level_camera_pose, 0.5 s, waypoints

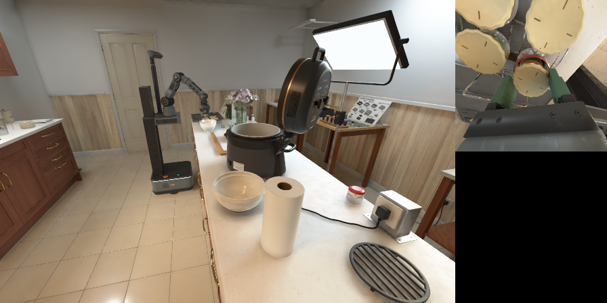R -253 444 2056, 0 100 0, -72 0 -69, 60. Base. Camera 545, 0 40 92, 100 1 0
R437611764500600500428500431060 B500500500

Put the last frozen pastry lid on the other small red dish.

R437616764500600500428500431077
